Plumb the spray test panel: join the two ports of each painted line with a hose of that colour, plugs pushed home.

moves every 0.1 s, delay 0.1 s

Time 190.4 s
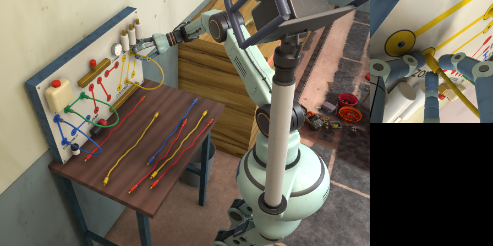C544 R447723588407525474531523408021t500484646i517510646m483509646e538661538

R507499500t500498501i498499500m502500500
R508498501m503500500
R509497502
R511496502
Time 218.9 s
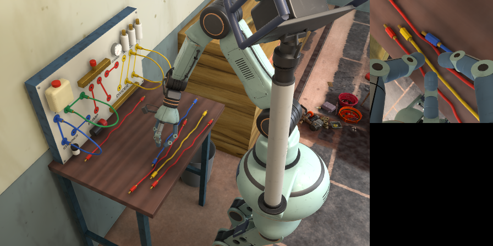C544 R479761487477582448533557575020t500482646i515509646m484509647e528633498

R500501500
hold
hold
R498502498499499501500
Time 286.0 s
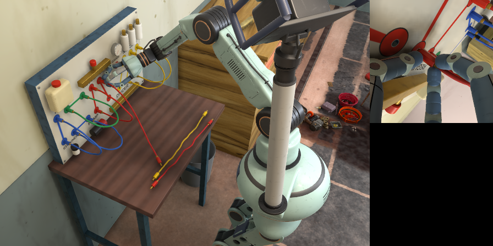C544 R424723536417530453553517417015t500479647i511509647m494509647e524650518

R491501505i491492496m507489495
Ri491492496m507489495
R491501504t500498500
Rt500497500
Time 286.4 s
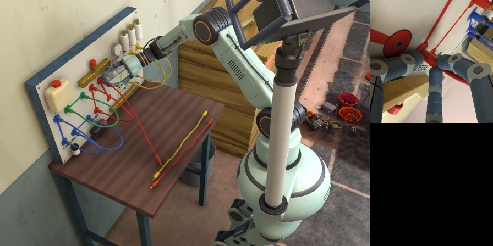C544 R424723537417530454553517417015t500481646i511510648m494510647e524650518

Rt500498500
Rt500496501
Rt500495501
Rt500494501
R491500505t500494501
R490499506
R489498506
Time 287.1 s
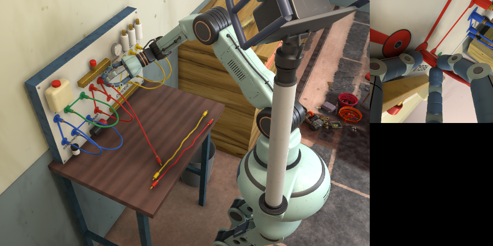C544 R424723536416530454552517416016t500479647i511510648m494510647e524650518

R488498506
hold
Rt500497501
Rt500496501
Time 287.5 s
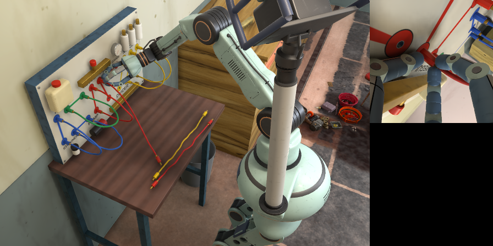C544 R423722537415529456550517415013t500481646i511508647m494508647e524650518

Rt500494501
Rt500492501
Rt500490501
R489499505t500488501
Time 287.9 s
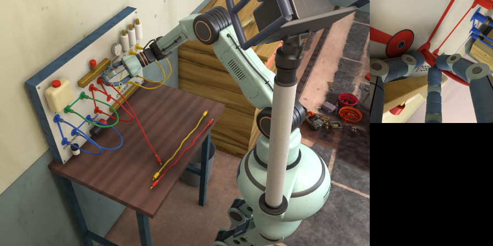C544 R423722537415529456550517415013t500481646i510509648m494509647e524650518

hold
hold
R490499506t500502501i504500499m496498499
Rt500503501i506501499m489502499
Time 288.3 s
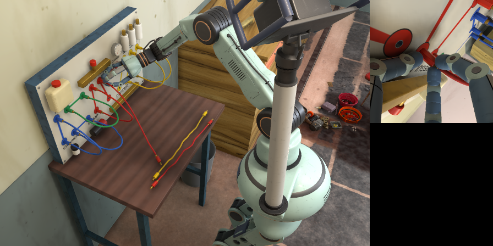C544 R423722536415529456550517415013t500480646i510508647m494508647e524650518

R492499504t500503501i507501499m487502499
R495500500i505500499m490502500
R498501498t500496501i501500500m498501501
R500501497t500496501m502500501
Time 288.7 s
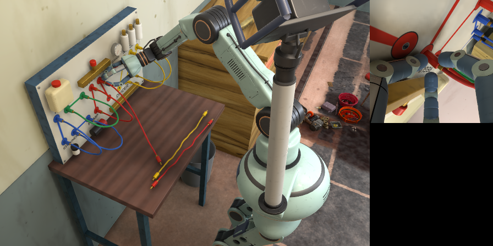C544 R423722538415529457549517415021t500486647i517509646m482510646e524649518

R503500498t500496500i498500500m503499500
R505498500t500497500m502499500
R507497503t500499500
R509497505t500501500
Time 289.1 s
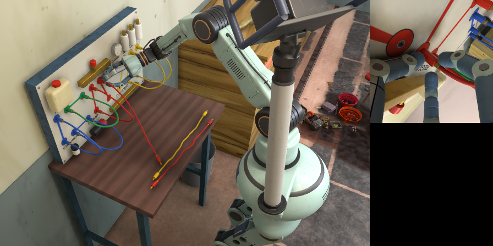C544 R424722537416530454552517416021t500481647i516509646m484509647e525649518

R511496506500499500500
R513495506
R518495505499501499500
R522495504497504498500
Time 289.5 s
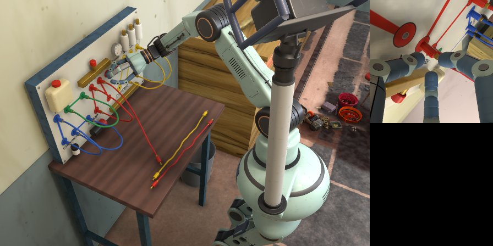C544 R430720540416530454552517416020t500482647i516509646m485509647e528646519

R522497500493512494500
R519502495490519490500
R515504491488522488500
R513506490488523488500
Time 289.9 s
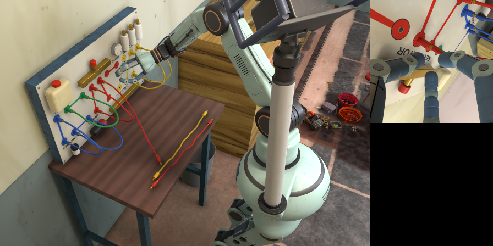C544 R439720540412535469534502406020t500482647i516509646m485509647e535636511

R512507490488523488500
R512507489488523488500
R512507489488523489500
R511507488487523489500i500500501
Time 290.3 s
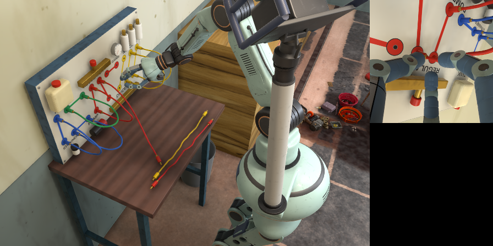C544 R444724536412547492499481402020t500482647i516509646m485509647e539627500

R512507488487523488500
R512508488488523488500
R512508487488523489500
R512508486488523489500
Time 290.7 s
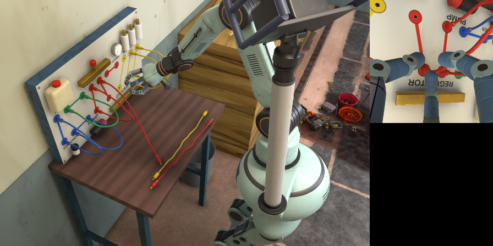C544 R450727531422562511461467414020t500482647i516509647m485509647e544621490

R511509485488523489500
R510509483488524489500
R510510482487524488500
R509510481487524488500
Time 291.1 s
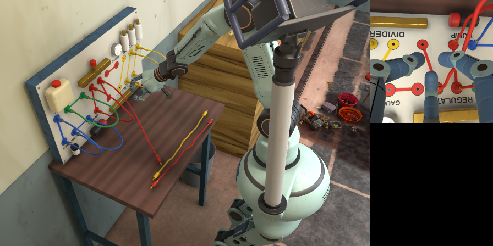C544 R456732524443578525426463444020t500482647i516509647m485509647e545619484

R509511480486525488500
R509511479486525488500
R509511478486525488500
R508510478486525488500
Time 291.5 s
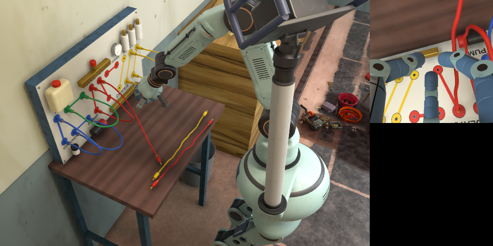C544 R460736517465590525407469479020t500482647i516509647m485509647e542620481

R508510479486525488500
R508510479486525487500
R508510478486525487500
R507509478486525488500
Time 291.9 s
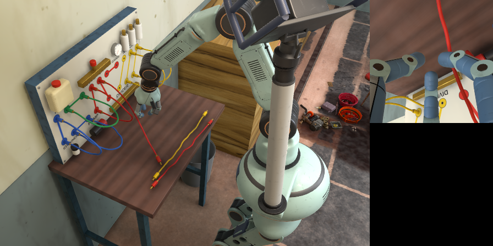C544 R465741507490598514403487520020t500482647i516509647m485509647e535624481

R507509479486525488500
R507510479485526487500
R507511479485526487500
R506512479486525487500
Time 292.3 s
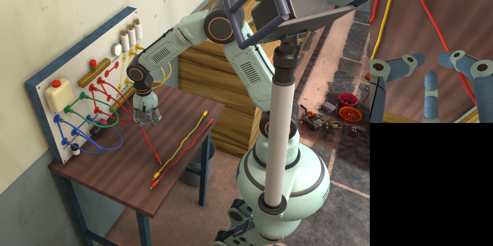C544 R469745497511599493418513556020t500482647i516509647m485509647e527629484

R506515480486524487500
R505520481487523488500
R503526487490516492500
R502528494495508496500
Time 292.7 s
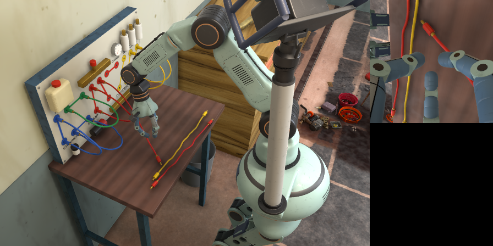C544 R472754487523592467448540575020t500482647i516509647m485509647e518637489

R501521499
R500512501
R500505501500499501500
hold
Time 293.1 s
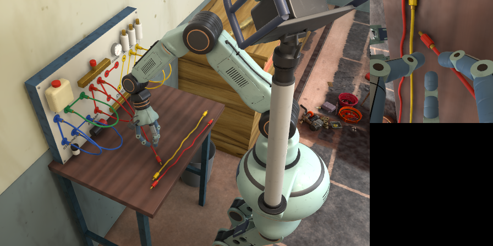C544 R472760487523591466449541576020t500482647i516509647m485509647e515641490

hold
hold
R501503498
R503507496500501500500
R505511493
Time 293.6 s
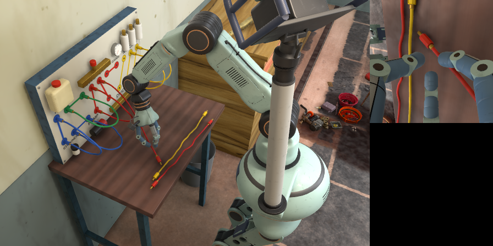C544 R472761487523591466449541576020t500482647i516509647m485509647e515641490

R507514490499502499500
R507516490499502499500
R507516492499502499500
R504513495
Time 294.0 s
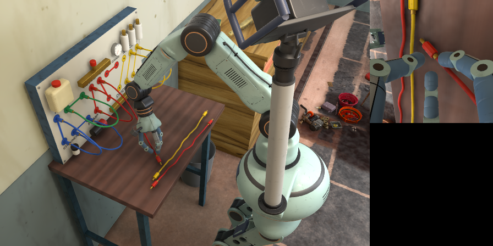C544 R476768482523590464452543577020t500482647i516509647m485509647e513643490

R501510498
R500508500
R499506501
hold
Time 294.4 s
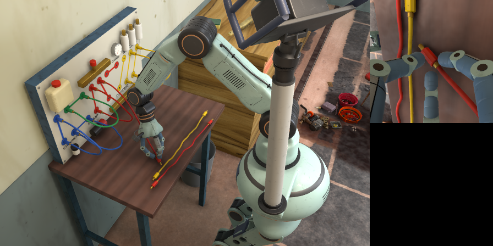C544 R476771482523590464453543577020t500482647i516509647m485509647e511645490

hold
hold
Rt500502500i490494497m510494497
hold
Ri490494496m510494496
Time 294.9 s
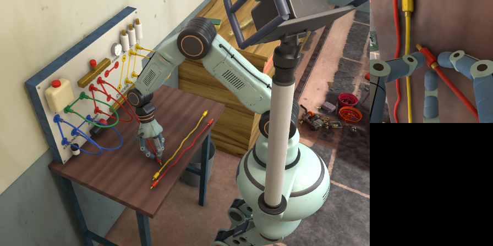C544 R476772482523590464452543577012t500483647i511507646m489506646e511645490

Ri490495495m509495496
Ri487495493m512495494
Rt500502499m513496493
Rt500503498m515498492
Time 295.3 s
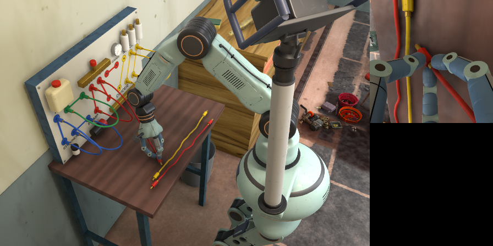C544 R476772482523590464452543577008t500483647i509503645m492502645e511645490

Rt500505498m516499491
Rt500506497m517500491
Rm518501491
hold
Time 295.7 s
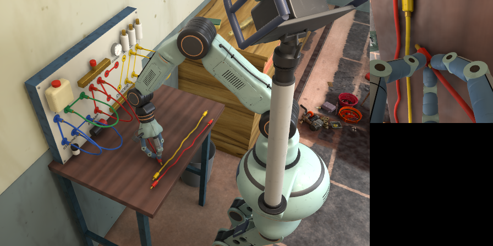C544 R476772482523590464452543577006t500485646i509503645m492503645e511645490

hold
R500497500
R500494500
R500488500
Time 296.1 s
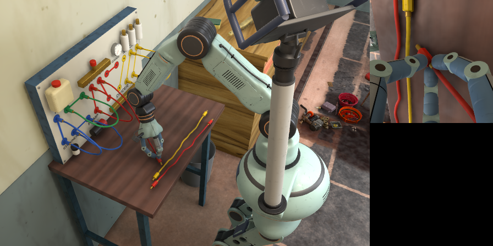C544 R476771482523590464452543577006t500486645i509504645m493504645e512645490

R500481501499502500500
R498471507495509501500
R497464513492517501500
R496461517489523501500
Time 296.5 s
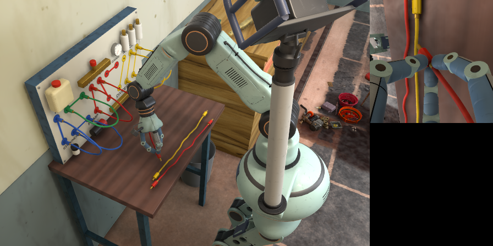C544 R475761484519589458459546579006t500487645i509504645m493504645e518639492

R495462519487526502500
R494464520487526502500
R495464520487526502500
R495464519487526502500
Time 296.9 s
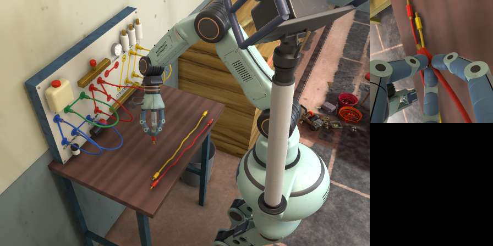C544 R472744491497579439489560579006t500487645i509504645m493504645e528633498

R496464519487526502500
R496463519486526502500
R497463520486526502500
R497465521486526502500
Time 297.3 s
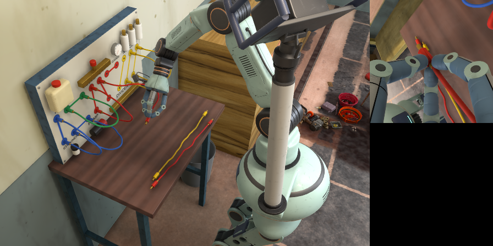C544 R469728499469566431516575564006t500487645i509504645m493504645e538627500

R496468523487526502500
R496472525487526501500
R496475527486527501500
R496480529486527501500
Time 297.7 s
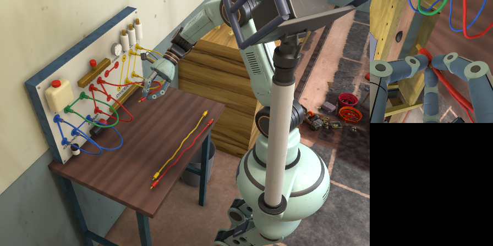C544 R466714510441552438535586538006t500487645i509504645m493504645e546623500

R496486530487526501500
R496493531487526500500
R496499532486526499500
R495504531486526498500
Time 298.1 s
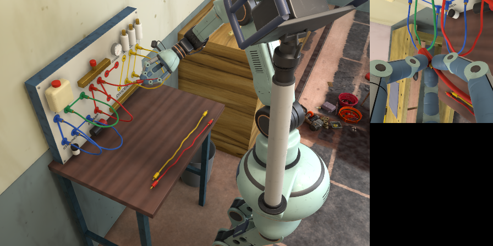C544 R464708524420541456544590504006t500487645i509504645m493504645e549622500

R493510531486526498500
R492515529487526498500
R491520527486526497500
R488527524486525496500
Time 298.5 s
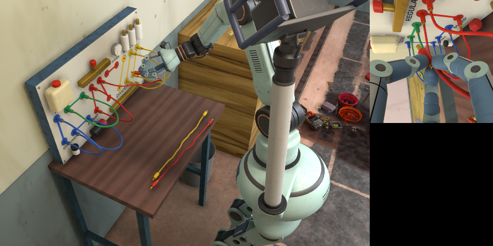C544 R460713538409537481542585468006t500487645i509504645m493504645e548624503

R484536519486524496500
R479543509487520496500
R474548499488516496500
R472550490490510497500
